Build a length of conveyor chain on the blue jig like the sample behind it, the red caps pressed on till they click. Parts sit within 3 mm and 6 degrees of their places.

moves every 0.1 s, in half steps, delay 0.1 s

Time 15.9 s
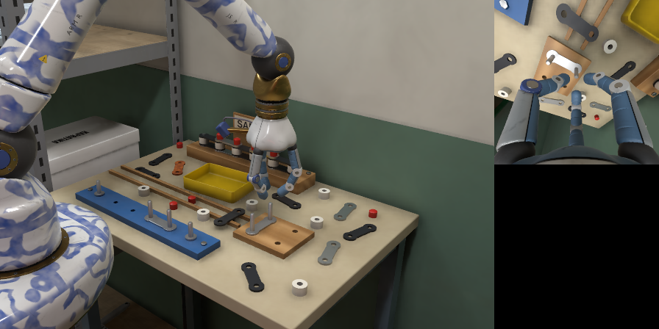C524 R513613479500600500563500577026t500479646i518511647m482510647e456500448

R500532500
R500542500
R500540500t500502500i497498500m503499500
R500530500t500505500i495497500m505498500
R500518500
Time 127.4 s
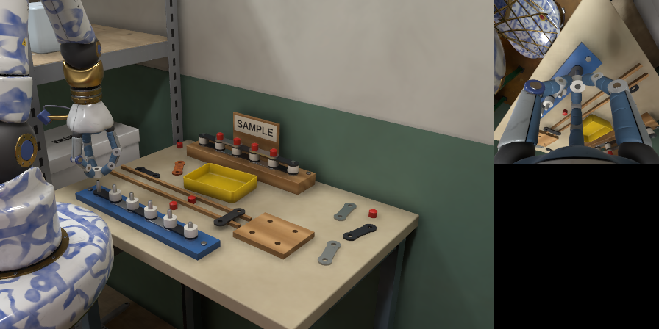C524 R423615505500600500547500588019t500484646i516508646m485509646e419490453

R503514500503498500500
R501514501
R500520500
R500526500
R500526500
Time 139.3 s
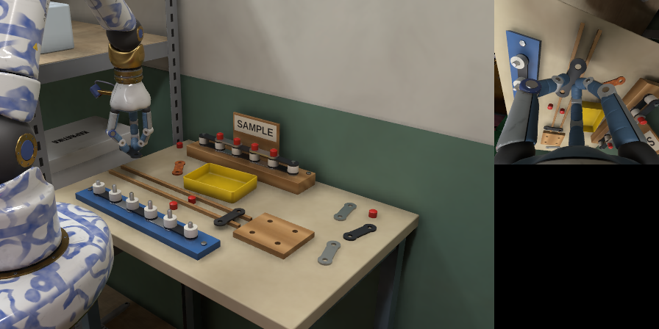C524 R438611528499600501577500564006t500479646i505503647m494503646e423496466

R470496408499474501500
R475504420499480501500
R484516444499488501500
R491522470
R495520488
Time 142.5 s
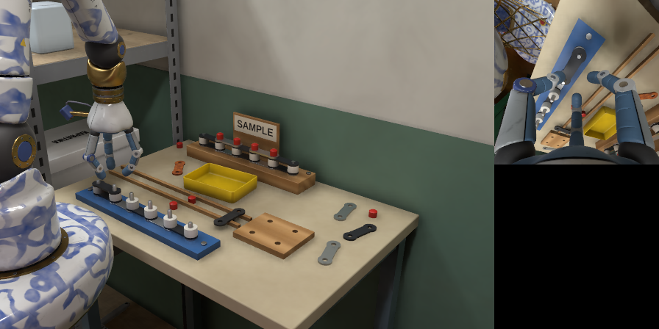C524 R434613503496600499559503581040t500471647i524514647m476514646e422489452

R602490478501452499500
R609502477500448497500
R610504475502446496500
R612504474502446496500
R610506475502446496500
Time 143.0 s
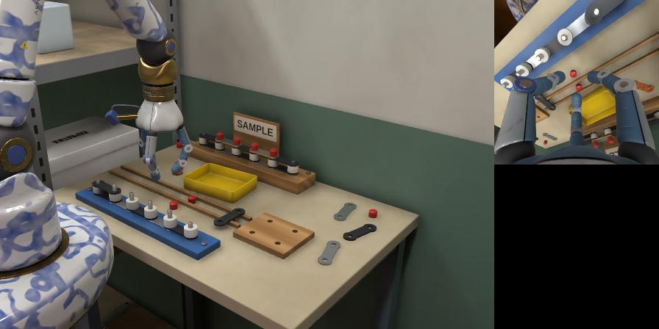C524 R461611497497600500518501598040t500471647i524514647m476514646e430490449

R610506475500446494500
R609506477500446494500
R602510478502454496500
R590514480502464496500
R566518486500478497500
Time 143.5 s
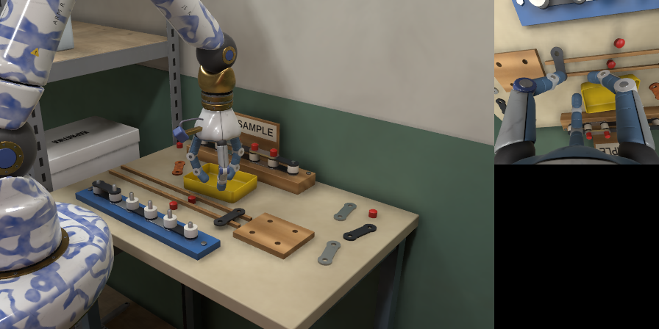C524 R490613490499600500472499596040t500471647i524514647m476514646e444494449

R540520490
R519518497
R506510500
R500504500
hold
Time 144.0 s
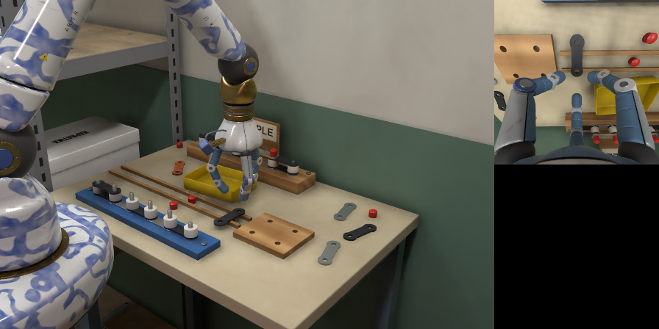C524 R498618488500600500466500594040t500471647i524514647m476514646e451498450

hold
hold
hold
R499516499
R494534497
R494546497
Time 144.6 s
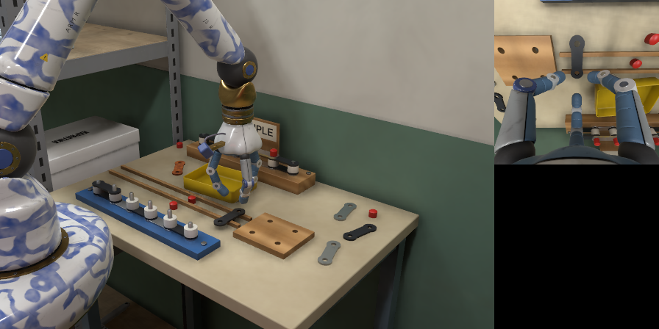C524 R497620488500600500466500594040t500471647i524514647m476514646e452499451

R499548499
R500536500
R500522500
hold
R500502500
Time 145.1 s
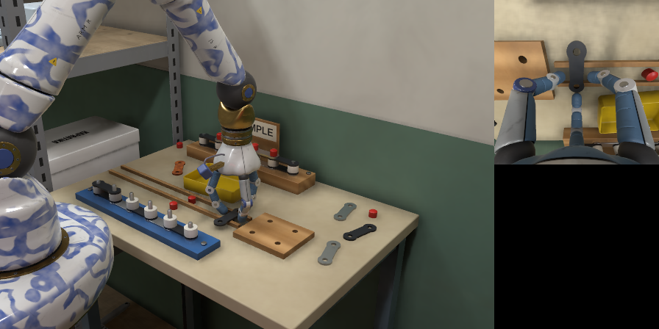C524 R497630487500600500466500594040t500471647i524514647m476514646e457503454

hold
Rt500505500i495497500m504498500
hold
Rt500505500m504498500
Rt500505500i495497500m504497500
Rt500505500i495497500m504497500
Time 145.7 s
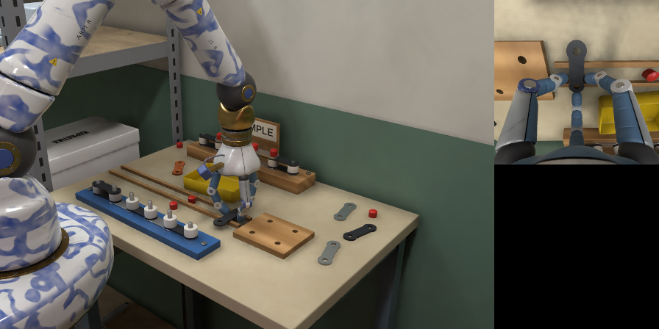C524 R497630487500600500466500594031t500477647i519511647m480512646e457503454

Rt500505500i495497500m504497500
Rt500503500i498498500m502499500
Rt500504498i494496497m506497497
Rt500509495i488493493m511494494
Rt500513494i483490490m516491491
hold
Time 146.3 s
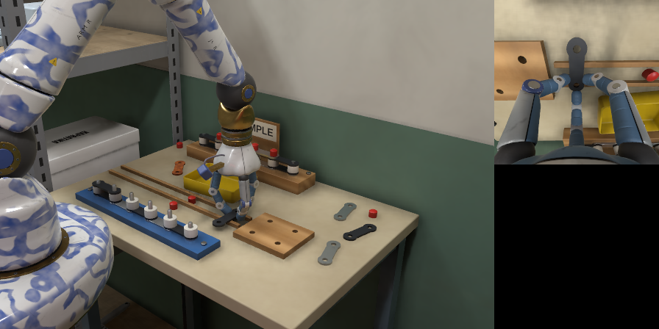C524 R497630487500600500466500594022t500481646i516509647m483510646e457503454

Rt500512494
Ri487490492m512492493
hold
Rt500509496i491492494m508494496
R499490499
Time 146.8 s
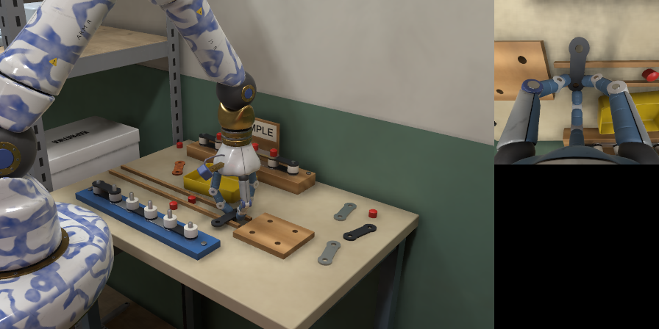C524 R497630487500600500466500594020t500481646i514509646m485510645e457503454

R496476498500502500500i491491494
R487466498500514500500
R475462496500532500500
R466466493499544501500t500511495i489491494m509492495
R461472493500548503500t500513494i487490492m511491494
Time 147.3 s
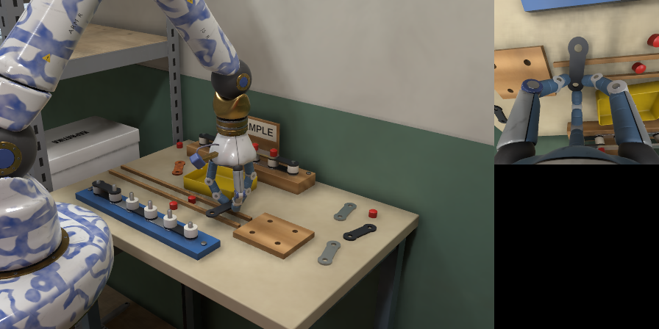C524 R494623487501600500477500597020t500480646i514509646m485509645e451499452

R459478491500550503500t500514493i486489491m512491493
R457482491500550503500
R457484491499550501500i486488491
R457486491499550501500
R457488491500550503500
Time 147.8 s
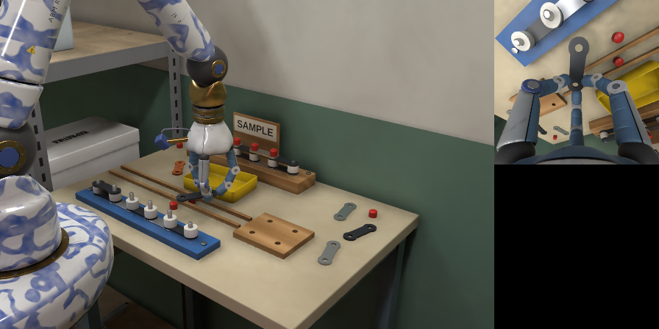C524 R483617485500600500524500597020t500481646i514509646m485509645e440493450

R457488491498550504500
R455486492497550503500
R454488491499550501500i487488491
R455488489499550501500
R457488491500550503500
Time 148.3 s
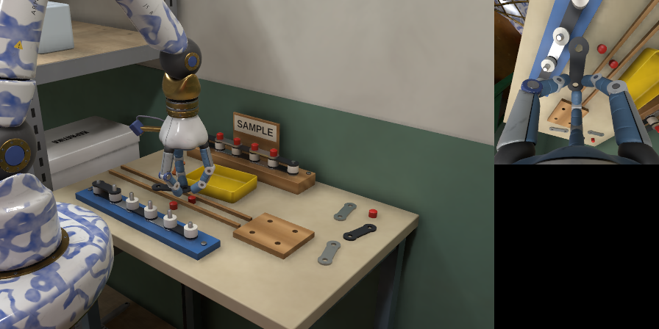C524 R471614482499600499566501575020t500481646i514509646m485509645e431489446

R454492491500548503500
R450496489497544503500i488487492m511490494
R454504491499530501500
R468516494499514501500
R483518496t500513494i490489493m508493495
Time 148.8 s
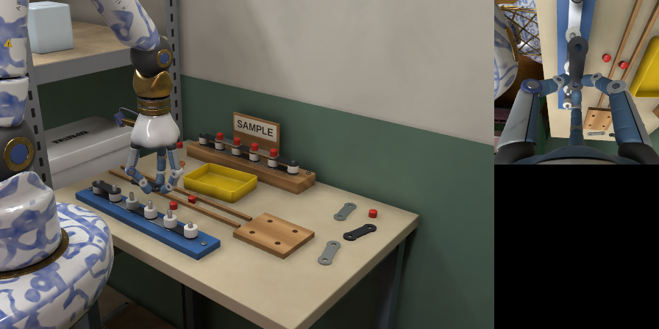C524 R458613480498600499590502544020t500480646i515508646m485508645e424487441

R493514498t500511495i492491495m505495497
R497506500
R500502500t500512495m505494497
hold
hold
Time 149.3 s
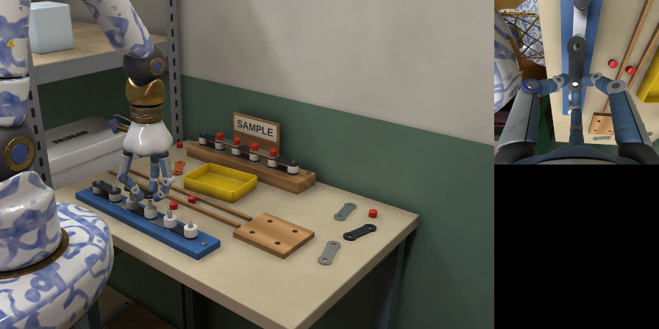C524 R455616479497600499591503542020t500480646i515508646m485508645e425487443

hold
hold
R500504500503502500500
R501508499504502502500
R501510499503502503500
R501512499503504503500
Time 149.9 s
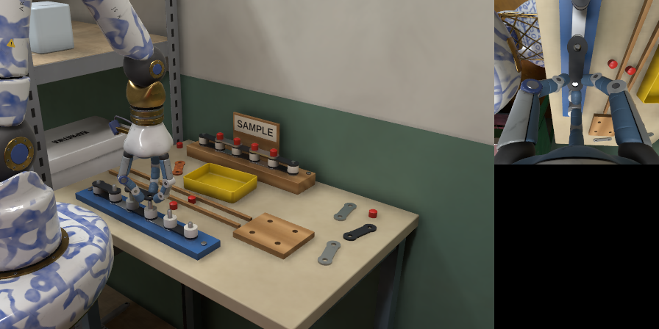C524 R456617480497600500591503541020t500480646i515508646m484508645e426488443

R499514499
R499514499t500513494i493491495m504494498
R500516500
R501516501t500510495i494493496m503496498
R501512501t500503499i498498499m501499499
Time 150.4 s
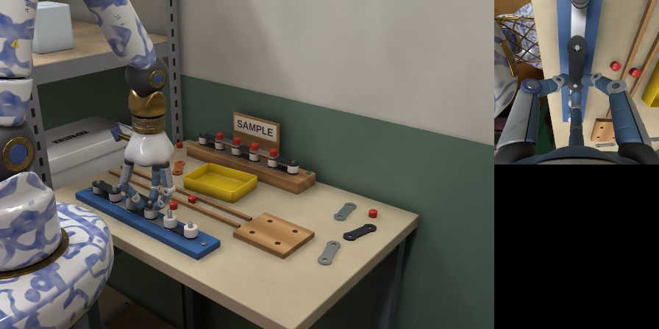C524 R455621479495600501592504540021t500480646i515508646m484508646e428489446

Rt500499500i501500500m500500499
Rt500499500i501501500m499501500
R500500500t500498500i502501500m498501500
Rt500498500i502501500m498501500
Ri502501500m498501500
Ri502501500
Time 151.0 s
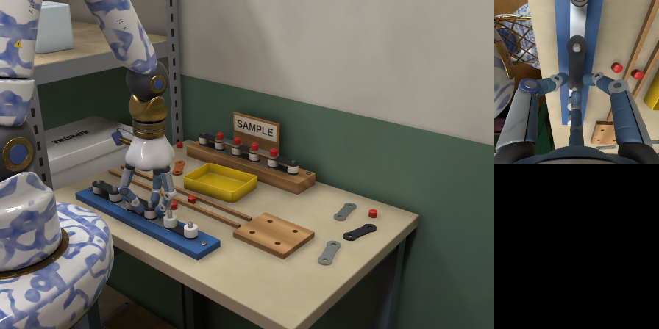C524 R455622479495600502592504540027t500476647i517510646m482510645e429489448

Ri503502500m498501501
R500496500m498502501
R501480499
R503462497t500498500i503502501m497502501
R516452496500502500500i503502500
R536452497500508500500
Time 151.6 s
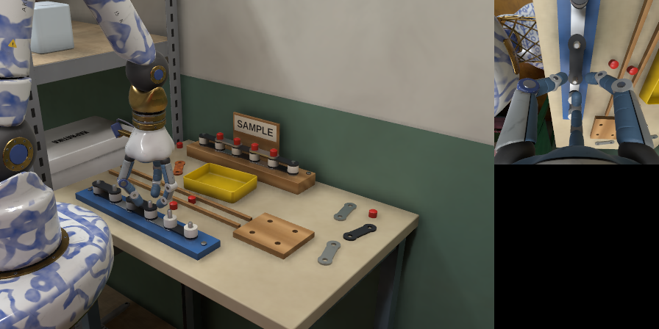C524 R456617479496600502592503540033t500475647i521512647m479512646e427488444

R568466497499522501500i501501500
R595482494497534500500m499501500
R611498494497542500500
R612504492497546500500
R612506492499548499500
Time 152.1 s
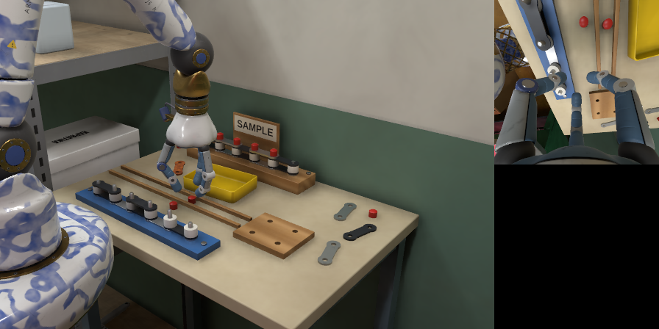C524 R478611478495600502599505513037t500474647i523513647m477513647e431489445

R612506492499548499500
R611506494499548499500
R612506495499548499500
R612506495499548496500
R611508494499546496500
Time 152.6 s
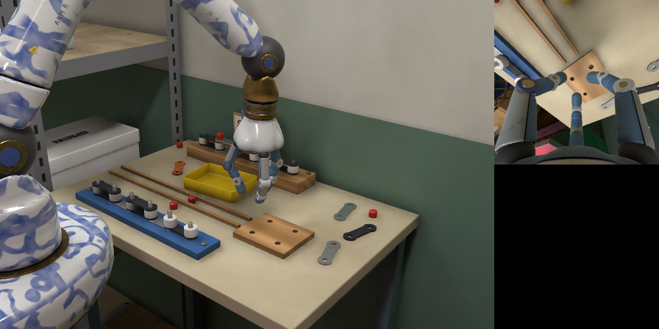C524 R509612475496600501595504468037t500474647i523513647m477513647e448498455

R612508492499546496500
R612506492500548497500
R611506494500548497500
R611508494497546497500
R604512495497538497500
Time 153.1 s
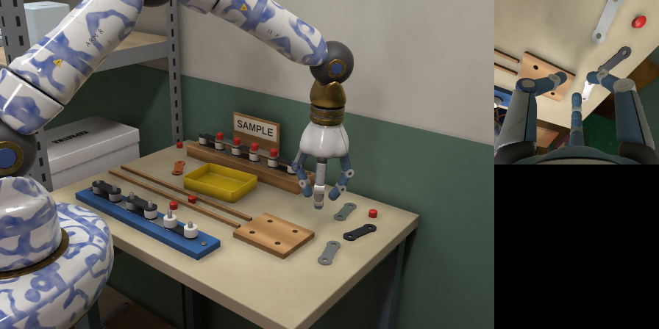C524 R539614473498600500572502431037t500474647i523513647m477513647e466514461

R591516496500526497500
R567518496502514496500
R541522498
R520516501
R508510500
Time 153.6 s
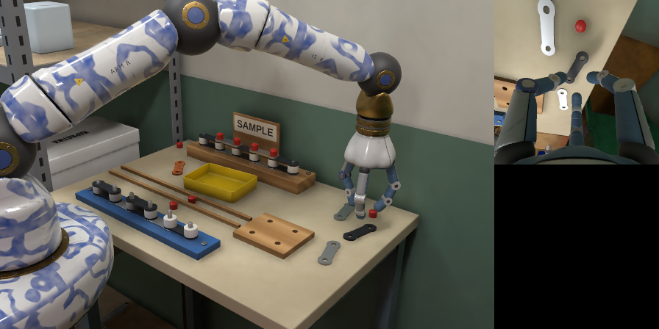C524 R557619472500600500560500420037t500474647i523513647m477513647e480532460

hold
hold
hold
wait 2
R499516499
R497534497
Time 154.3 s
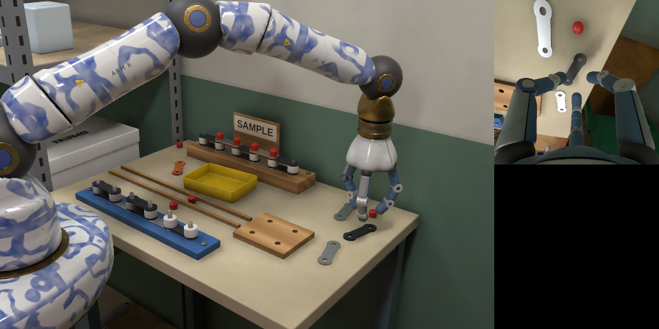C524 R558620472500600500560500420037t500474647i523513647m477513647e481533460

R497544497
R499544499
R500534500
R500520500
hold
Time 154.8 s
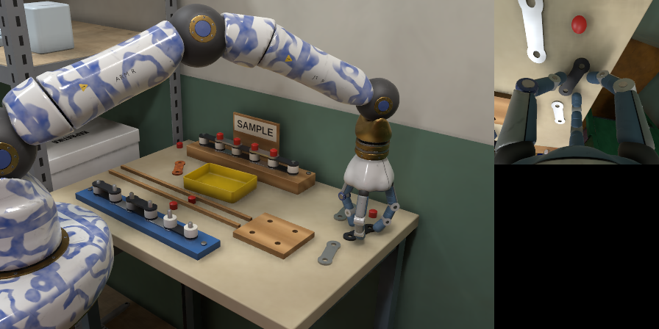C524 R558630471500600500560500420037t500474647i523513647m477513647e482537460

hold
Rt500503500i498499500m502499500
Rt500505500i496498500m504498500
Rt500505500
Rt500505500i496497500m503498500
Rt500505500i496497500m503498500
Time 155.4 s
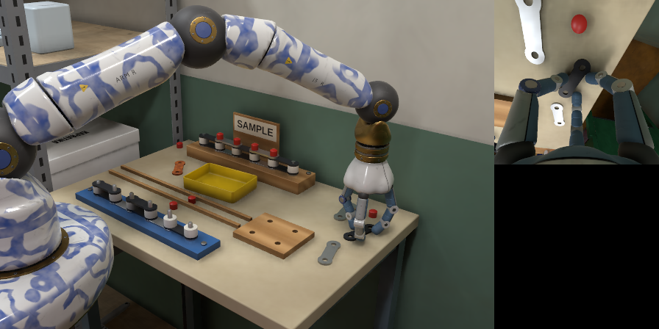C524 R558631471500600500560500420030t500478647i520512647m480512646e482537460

R500502500t500505500i496497500m503498500
Rt500500499i496497500m503498501
Rt500499499i495497499m504497500
Ri499499499m504497500
Ri501500500m505497500
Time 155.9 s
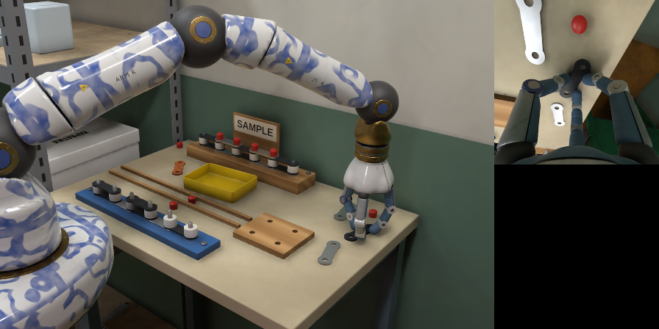C524 R558630471500600500560500420022t500480647i515509647m484510647e482537460

Rm504497500
Rm504497500
Rm505497500
Rm505497500
Rm505496500
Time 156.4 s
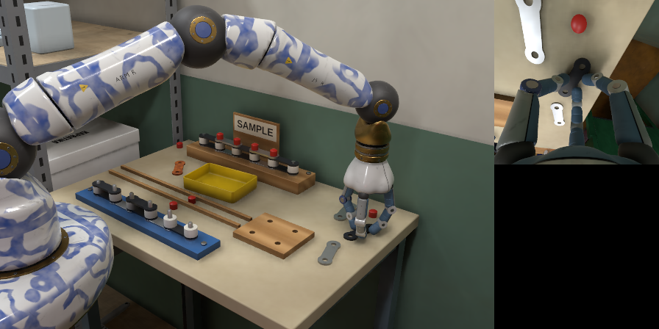C524 R558630471500600500560500420020t500479646i516509647m489507647e482537460

Rm505496499
Rm505496499
Rt500504498i494497497m506496496
Rt500511495i486492492m513491490
Rt500517493i478488487m520487484
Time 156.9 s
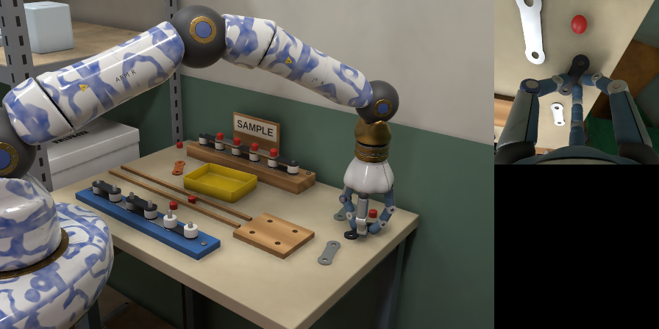C524 R558630471500600500560500420014t500480646i515509646m494505647e482537460

Rt500517492i482489488m518486484
hold
Ri489497494
Ri494501497m514483486
Ri495500498
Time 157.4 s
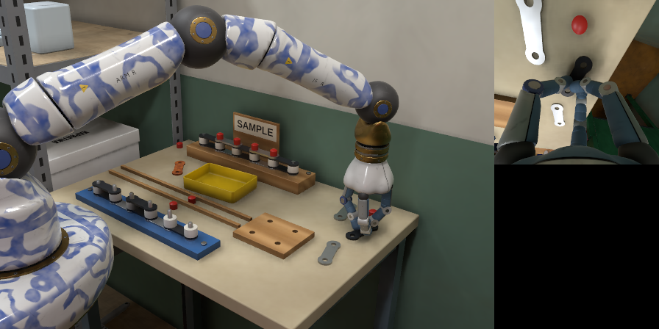C524 R557631471500600500560500420003t500484644i500497637m502509643e482537460

Rt500513494m513484487
Rt500507497i501504502m506489493
Rt500497500i513511507m490498500
Rt500490502i521516509m478505503
Rt500488503i522516509m477506503
